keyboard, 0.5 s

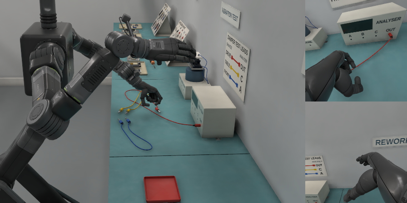R 83 339 1237, 42 61 67, 90 -39 -21, 96, tips 15 -12 123, 21 106 124, 4 106 125, -13 107 122, -28 104 102. L 16 753 1801, 16 91 -39, -92 0 -39, 14, tips 17 -26 107, 18 -68 108, 6 -44 74, -10 -40 66, -21 -39 59. Base. Camera 823, 1 37 93, 100 -2 0

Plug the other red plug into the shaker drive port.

R> r1 w2 L> w1 B 5 104 0.1
